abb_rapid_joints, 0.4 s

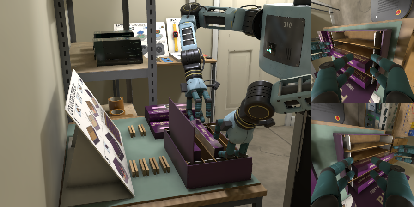R joints 100 52 -123 127 -89 29 157, 371 -40 121, 6 61 -79, -2 79 61, 38, tips 19 -27 131, 19 27 131, -19 27 131, -19 -27 131. L joints 100 77 -123 124 -68 43 117, 375 165 119, 4 -62 -78, 6 79 -62, 38, tips 19 27 131, 19 -27 131, -19 -27 131, -19 27 131. Torso joints 736. Base. Camera 749 890 525, -22 -92 -34, -97 24 -2
T_ROB_R: MoveAbsJ [100.2,51.7,-123.2,126.8,-88.8,28.8,156.9], vmax, fine, tool0;
T_ROB_R: g_MoveTo 37.7;
T_ROB_R: Set_thumb [18.6,-27.0,131.3];
T_ROB_R: Set_index [18.6,26.9,131.3];
T_ROB_R: Set_middle [-18.6,26.6,131.3];
T_ROB_R: Set_ring [-18.6,-26.8,131.3];
T_ROB_L: MoveAbsJ [99.8,76.5,-122.8,124.4,-68.1,42.6,117.2], vmax, fine, tool0;
T_ROB_L: g_MoveTo 37.8;
T_ROB_L: Set_thumb [18.6,26.8,131.1];
T_ROB_L: Set_index [18.6,-27.2,130.9];
T_ROB_L: Set_middle [-18.6,-26.7,131.4];
T_ROB_L: Set_ring [-18.6,26.6,130.8];
Set_torso [736.4];
Set_base [0.0,0.0,0.0];

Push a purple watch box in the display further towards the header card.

T_ROB_R: MoveAbsJ [98.1,48.5,-122.3,125.5,-93.4,27.8,161.8], vmax, fine, tool0;
T_ROB_R: g_MoveTo 38.2;
T_ROB_R: Set_thumb [18.6,-27.4,131.3];
T_ROB_R: Set_index [18.6,27.2,131.3];
T_ROB_R: Set_middle [-18.6,26.9,131.3];
T_ROB_R: Set_ring [-18.6,-27.5,131.6];
T_ROB_L: MoveAbsJ [98.9,73.9,-123.3,124.4,-69.7,39.8,119.6], vmax, fine, tool0;
T_ROB_L: Set_thumb [18.6,26.6,131.0];
T_ROB_L: Set_middle [-18.6,-27.1,131.4];
T_ROB_L: Set_ring [-18.6,26.8,131.6];
Set_torso [741.0];
Set_base [-0.2,0.0,0.0];
